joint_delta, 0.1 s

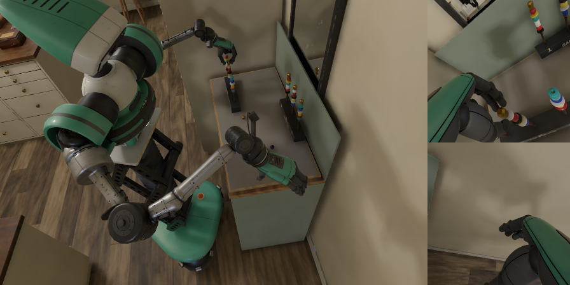R joints 70 41 -57 95 -131 83 -136, 578 -173 1159, 0 0 -100, 100 0 0, 96, tips 15 -12 123, 21 106 124, 4 106 125, -13 107 122, -28 104 102. L joints -45 35 57 130 50 -73 16, 268 520 1047, 0 -1 -100, -90 -44 0, 19, tips 15 -30 125, 23 -64 125, 7 -64 125, -10 -40 66, -21 -39 59. Torso joints 393. Base. Camera 580 -575 1865, -25 57 -78, 96 23 -14

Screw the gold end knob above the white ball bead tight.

R500499500499500499500500 L560517413541288357814501t500500500i500500500m500500500r500500500l500500500 B500500500
